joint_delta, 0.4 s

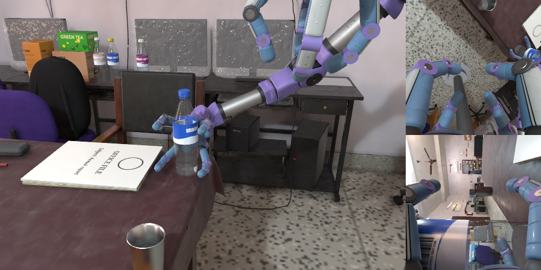R joints 20 34 42 -70 83 -93, 693 -469 875, 75 66 2, -44 54 -72, 165, tips 0 -92 179, 92 0 179, 0 93 179, -92 0 179. L joints 92 -16 19 72 -142 -149, 745 -20 1213, -8 -24 -97, 69 -71 13, 70, tips 0 45 179, 44 0 179, 0 -45 179, -45 0 178. Camera 1147 317 1307, -52 -76 -39, -82 57 -1

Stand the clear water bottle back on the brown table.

R486507518512482520501t500500500i500500500m500500500r500500500 L500500500500500500499t500500500i500500500m500500500r500500500
